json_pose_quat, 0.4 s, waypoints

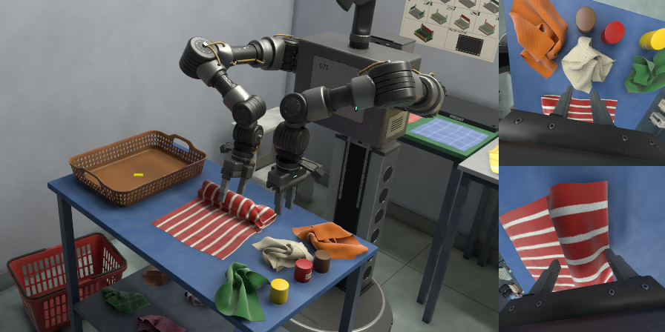R 488 -107 41, 34 4 -94, -94 -9 -34, 84. L 539 140 143, 0 0 -100, 100 -1 0, 34. Base. Camera 1591 918 947, -67 -58 -47, -68 73 7
{"right": {"position": [0.488, -0.107, 0.041], "rotation": [0.130, -0.731, 0.660, -0.113], "gripper": 0.084}, "left": {"position": [0.539, 0.140, 0.143], "rotation": [0.002, -0.710, -0.704, 0.001], "gripper": 0.034}, "base": [0.000, 0.000, 0.000]}

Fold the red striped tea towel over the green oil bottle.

{"right": {"position": [0.487, -0.107, 0.042], "rotation": [0.129, -0.732, 0.659, -0.118], "gripper": 0.044}, "left": {"position": [0.539, 0.140, 0.144]}}
